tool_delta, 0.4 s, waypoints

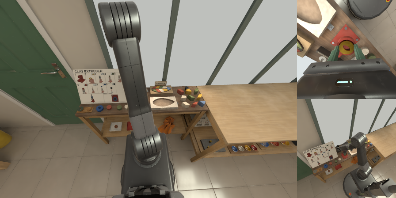R -79 615 540, 0 100 0, -62 0 -78, 48. Base. Camera 717, 0 75 66, 100 0 0

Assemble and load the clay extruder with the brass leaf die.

R499500500500500500511
